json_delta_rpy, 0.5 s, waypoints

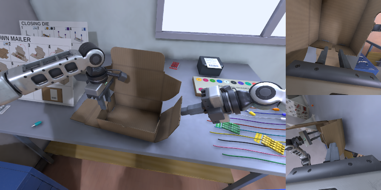R 413 -123 123, 20 80 -56, -13 -55 -83, 0. L 482 170 80, 1 0 -100, -97 23 -1, 34. Base. Head 2 43. Camera 121 3 466, 73 3 -68, 4 -100 0

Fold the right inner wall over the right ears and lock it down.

{"right": {"position": {"x": 5.3, "y": 20.0, "z": -43.8}, "rotation": {"roll": -6.7, "pitch": 1.8, "yaw": 0.0}, "grip": 0.36}, "left": {"position": {"x": -1.7, "y": 1.1, "z": -11.8}, "rotation": {"roll": 0.2, "pitch": 0.9, "yaw": 0.0}, "grip": 0.33}}
